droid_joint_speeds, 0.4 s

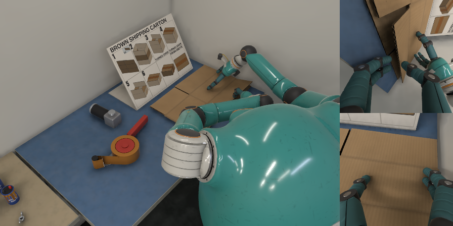R joints 58 21 -12 56 47 -70 58, 678 -146 849, 41 40 -82, 70 -71 1, 116, tips 0 -67 146, 12 65 147, -12 66 147. L joints 72 -5 -75 72 5 -88 -80, 499 -173 861, 81 0 -59, 59 15 80, 20, tips 0 19 146, 12 -18 146, -12 -18 147. Torso joints 482. Base. Camera -433 412 1786, 70 -20 -69, -28 -96 0

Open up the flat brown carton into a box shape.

[0.00, 0.00, 0.00, 0.00, 0.00, 0.00, 0.00, 0.20, 0.000, 0.002, -0.002, 0.000, 0.000, 0.000, 0.000, 0.000, 0.000, -0.02, 0.16, 0.00, 0.07, 0.02, 0.13, -0.06, 0.84, 0.000, 0.000, 0.000, 0.000, 0.000, 0.000, 0.000, 0.000, 0.000, 0.000, 0.000, 0.000, 0.000]
